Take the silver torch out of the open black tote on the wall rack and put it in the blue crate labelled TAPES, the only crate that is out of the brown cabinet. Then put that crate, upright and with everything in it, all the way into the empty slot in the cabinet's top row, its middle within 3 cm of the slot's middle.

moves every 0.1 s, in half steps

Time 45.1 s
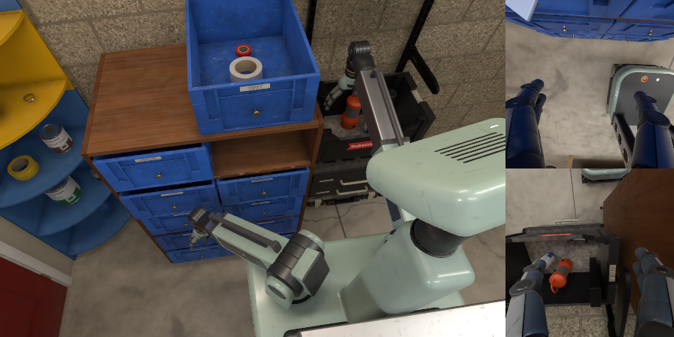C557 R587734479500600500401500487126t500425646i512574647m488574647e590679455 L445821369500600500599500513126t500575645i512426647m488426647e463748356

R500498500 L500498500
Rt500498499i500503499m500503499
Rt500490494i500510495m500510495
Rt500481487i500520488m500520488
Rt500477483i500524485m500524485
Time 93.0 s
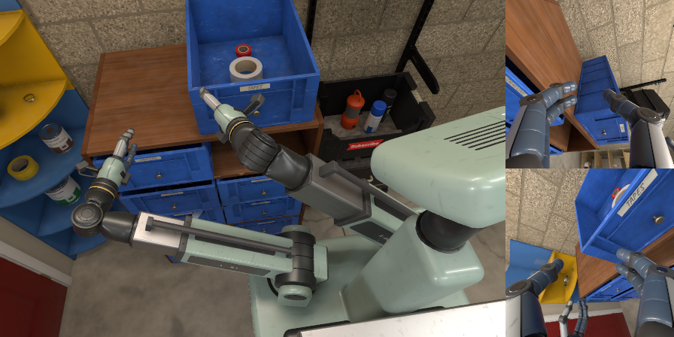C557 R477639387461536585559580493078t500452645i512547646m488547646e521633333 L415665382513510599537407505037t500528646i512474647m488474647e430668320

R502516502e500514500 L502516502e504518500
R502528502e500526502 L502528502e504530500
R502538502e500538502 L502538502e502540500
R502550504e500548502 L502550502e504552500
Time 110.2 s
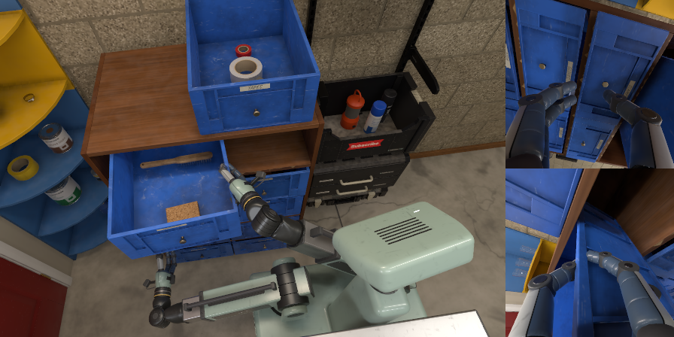C557 R477709384451523584552585507016t500485645i512503645m488534645e525709332 L407804353493505600481402504038t500528646i512473646m488473646e436794297

R591492420505484516500
R579494415504480518500
R553494419504474518500
R526494426504472518500
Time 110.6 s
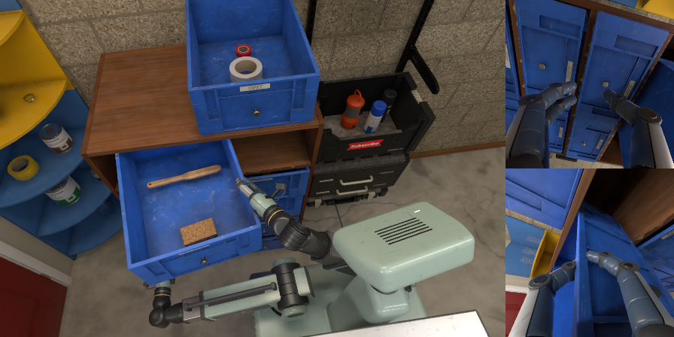C557 R488709371442523578551585513016t500485645i512503645m488534645e541711324 L407804353493505600481402504038t500528646i512473646m488473646e436794297

R499492438503470516500
R479492448503470516500
R468492457503470516500
R463492461504470518500
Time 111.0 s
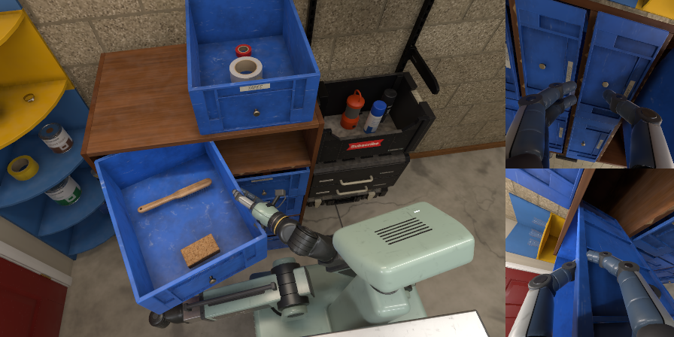C557 R485709362430523568549585522016t500485645i512503645m488534645e546712321 L407804353493505600481402504038t500528646i512473646m488473646e436794297

R457492466504470518500
R453492466502470518500
R447492462500472518500i500481488
R442492459499472516500
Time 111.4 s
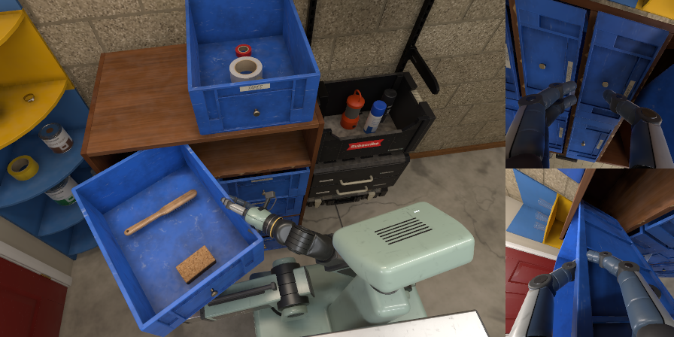C557 R477709356420522556544584530016t500485645i512503645m488535645e545712322 L407804353493505600481402504038t500528646i512473646m488473646e436794297

R438492457499472516500
R438492459499474516500
R443490463497476516500
R449490466497478516500
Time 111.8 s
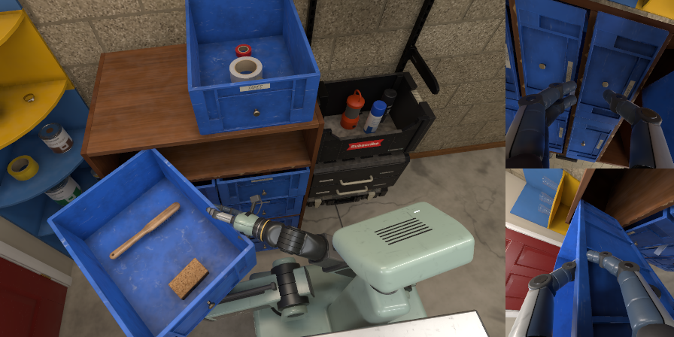C557 R466709349413523544540584536016t500486645i512503645m488535645e539711322 L407804353493505600481402504038t500528646i512473646m488473646e436794297

R455492470495480516500
R460492473495482516500
R466492479495486516500
R475490484495488516500
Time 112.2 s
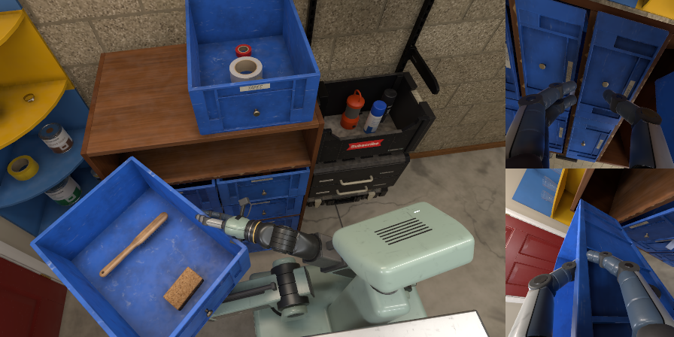C557 R460709344410522536537584541016t500486645i512503645m488535645e535711322 L407804353493505600481402504038t500528646i512473646m488473646e436794297

R485492491
R494492497
Ri500480487m500474496
hold
R502492502489500515500
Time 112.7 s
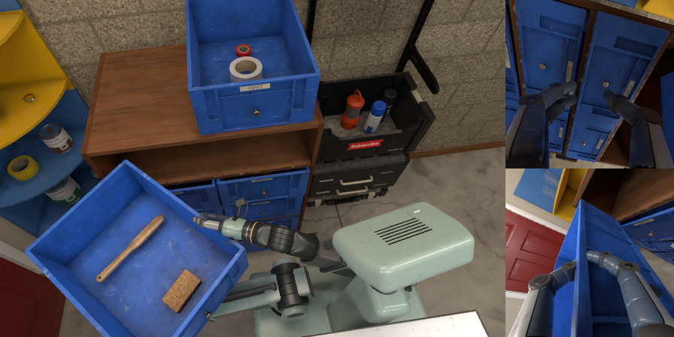C557 R458709343409522534536583542016t500486645i512503645m488535645e534711323 L407804353493505600481402504038t500528646i512473646m488473646e436794297

R502492502487500515500
R502492502485500515500
hold
R504492502487500515500
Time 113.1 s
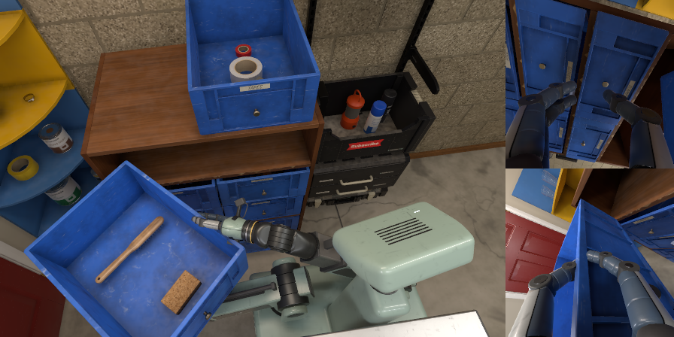C557 R458709343409523533536585540016t500486645i512503645m488535645e533710323 L407804353493505600481402504038t500528646i512473646m488473646e436794297

hold
hold
hold
hold
R502492504491502517500
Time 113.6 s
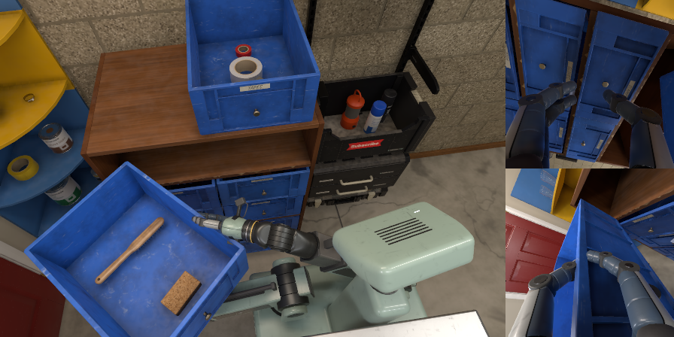C557 R458709343409524533536585538016t500486645i512503645m488535645e533710323 L407804353493505600481402504038t500528646i512473646m488473646e436794297

R502490504 L502496502
R502484502 L502490502
R504474502491500515500e498478500 L502480502e500484500
R504462502 L502468500
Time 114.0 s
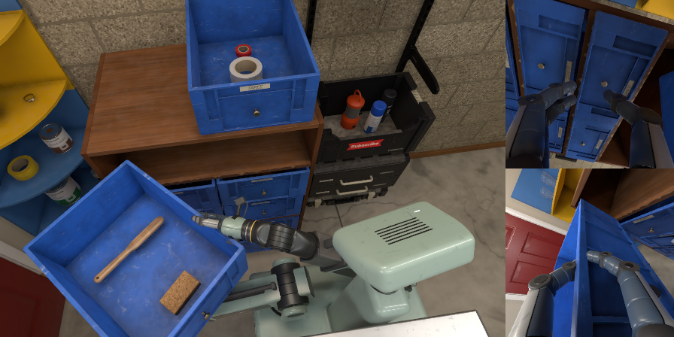C557 R458707343409524533536585538016t500486645i512503645m488535645e533709323 L407802353493505600481402504038t500528646i512473646m488473646e436793297

R504450502e500454502 L502456500e500460500
R504442502e498448502 L502446500e500450500
R502430504i500479486e498436500 L502434502e500438500
R502424502e498430500 L502428502e500432500
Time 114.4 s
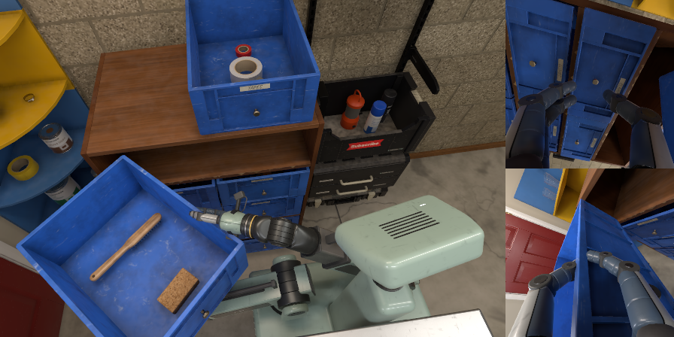C557 R458700343409524533536585538016t500486645i512503645m488535645e533701323 L407795353493505600481402504038t500528646i512473646m488473646e436786297

R502424502e498432500 L502428502e500434500
R504426502e500432500 L502430502e500434500
R504430502e500436500 L502434502e500438500
R504430504e500436500 L502432502e500436500
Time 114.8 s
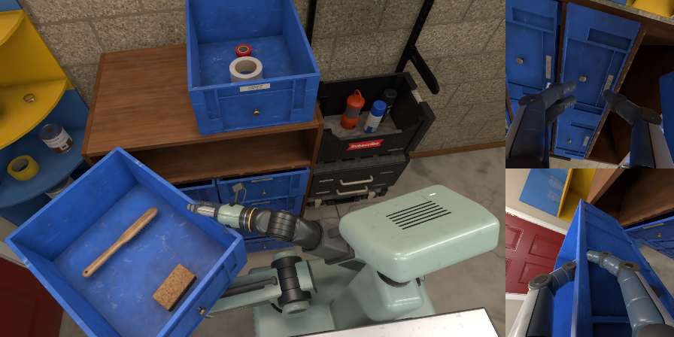C557 R458688343409524533536585537016t500486645i512503645m488535645e533690323 L407783353493505600481402504038t500528646i512473646m488473646e436775297

R502430504e500436500 L502434502e500438500
R502430504e498436500 L502434502e500438500
R502430502e500436500 L502434500e500438500
R504430502e500436500 L502434500e500438500
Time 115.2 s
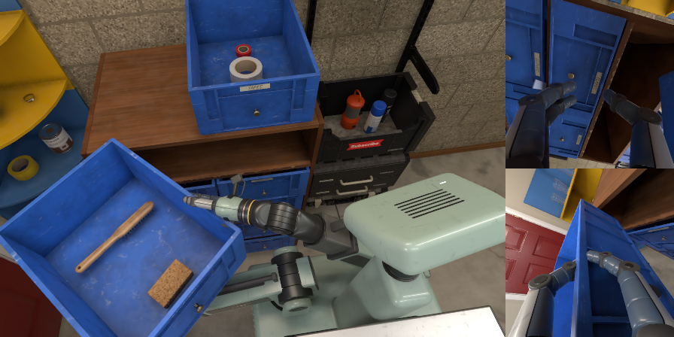C557 R458678343409524533536585537016t500486645i512503645m488535645e533680323 L407773353493505600481402504038t500528646i512473646m488473646e436766297

R504430502e500436500 L502434500e500438500
R504430502e500436500 L502434502e500438500
R504430504e500436500 L502434502e500438500
R502430504e500436500 L502436502e500438500
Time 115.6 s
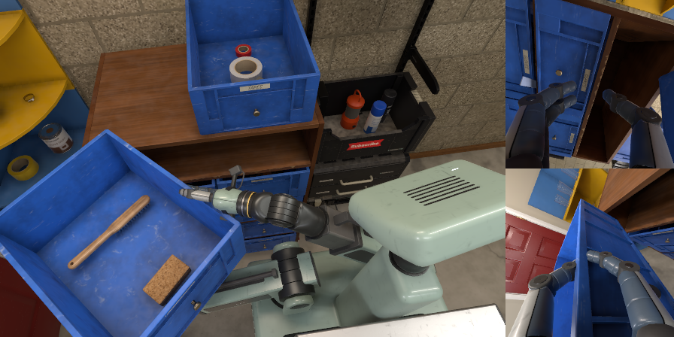C557 R458668343409524533536585537016t500486645i512503645m488535645e533670323 L407763353493505600481402504038t500528646i512473646m488473646e436756297

R502428504e498434500 L502432502e500436500
R502430502e498436500 L502434502e500438500
R504430502e500434500 L502434502e500438500
R504430502e500436500 L502434502e500438500
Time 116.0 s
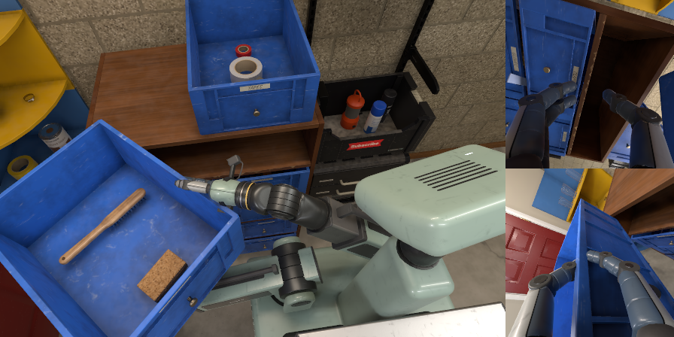C557 R458658343409524533536585537016t500486645i512503645m488535645e533661323 L407753353493505600481402504038t500528646i512473646m488473646e436746297

R504428502e500434500 L502434502e500438500
R504430504e500434500 L502434502e500438500
R504430504e500436500 L502434502e500438500
R504432504e500438500 L504436502e500440500
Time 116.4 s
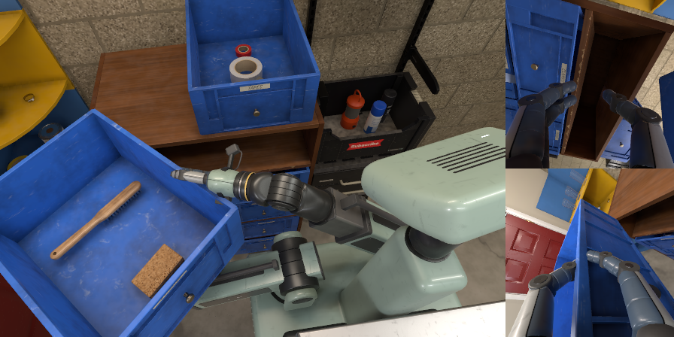C557 R458649343409524533536585537016t500486645i512503645m488535645e533651323 L407745353493505600481402504038t500528646i512473646m488473646e436736297

R502436502t500521488i500478485m500474497e500442500 L504440502e500444500
R502444502e500448500 L504450502e500450500
R502456502 L502460502
R504468504 L502472502
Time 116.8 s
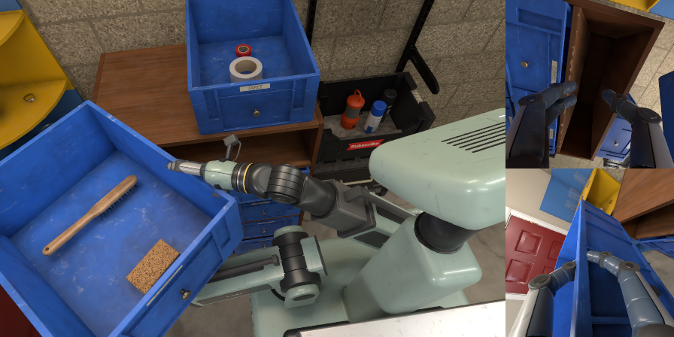C557 R458641343409524533536585537017t500486644i512503645m488536646e533642323 L407736353493505600481402504038t500528646i512473646m488473646e436727297

hold
hold
hold
R504490502
hold
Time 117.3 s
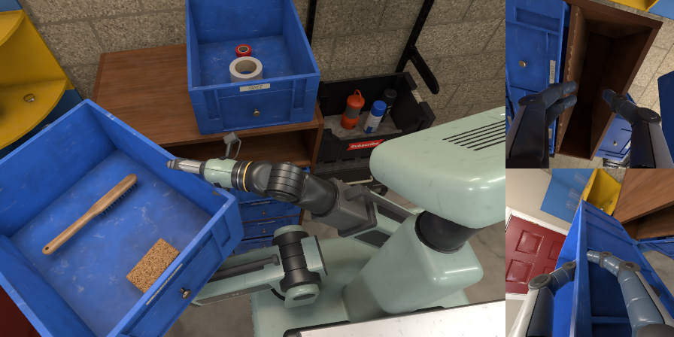C557 R458640343409524533536585538017t500486644i512503645m488536646e533641323 L407735353493505600481402504038t500528646i512473646m488473646e436726297

hold
R499492516
R493492531493504517500
R486494549493506517500
R481494562493510517500
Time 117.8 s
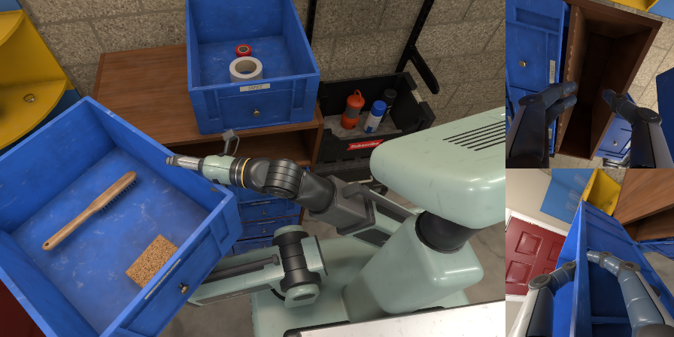C557 R456640347409524534536585537017t500486644i512503645m488536646e532641325 L407735353493505600481402504038t500528646i512473646m488473646e436726297

R476496574493512517500
R471498585493516517500
R466498597494520519500
R459500608494522519500
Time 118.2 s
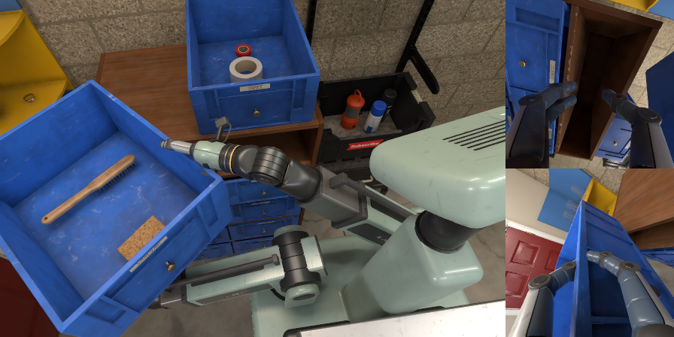C557 R451641359411523540538586535017t500486644i512503645m488536646e526641332 L407735353493505600481402504038t500528646i512473646m488473646e436726297

R454502618494526519500
R448502625493530517500
R445504629495532516500
R441504634495532516500
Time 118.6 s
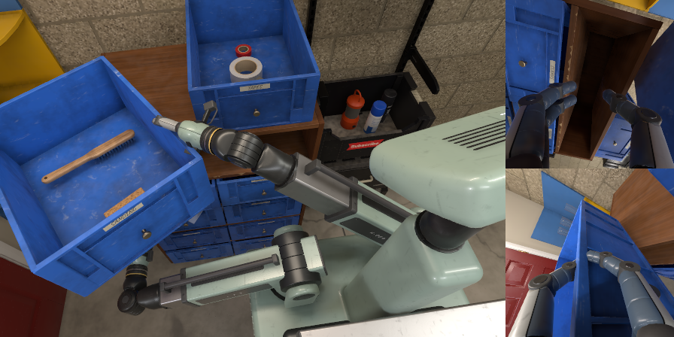C557 R443643378418523553542586529017t500486644i512503645m488536646e514642341 L407735353493505600481402504038t500528646i512473646m488473646e436726297

R441506634495534516500
R441508632495534516500
R446510625495536516500
R455512612495536516500
